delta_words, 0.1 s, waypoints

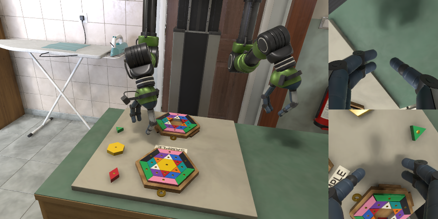R -56 405 678, -11 99 11, -60 -15 79, 60, tips 0 -39 145, 12 38 146, -12 38 147. L 405 329 689, 0 100 0, 72 1 -70, 21, tips 0 20 145, 12 -19 147, -12 -18 147. Base. Camera 1307, 2 45 89, 100 -5 0

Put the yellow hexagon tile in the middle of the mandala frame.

R left 57 down 6 near 62 tipnear 5 cw 7 tipright 4 open 1t500500500i500500500m500500500 L right 0 tipaway 0 open 1t500500500i500499500m500500500 B500500500
